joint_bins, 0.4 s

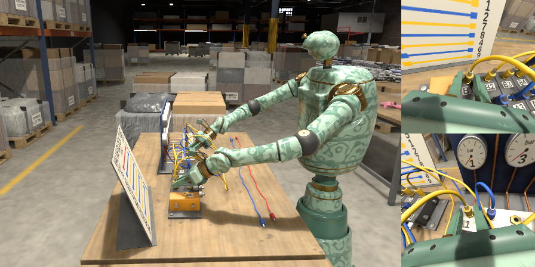R joints 67 12 -78 66 32 -47 66, 690 -10 85, 78 30 -56, 35 -94 0, 25. L joints 66 39 -68 52 95 -26 -13, 733 339 85, 79 -27 -55, -31 -95 1, 25. Torso joints 359. Base. Camera 688 1447 610, -4 -96 -28, -100 4 1

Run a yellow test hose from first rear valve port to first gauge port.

129 133 128 138 129 121 132 70 129 133 126 136 123 128 136 70 128 128 128 128
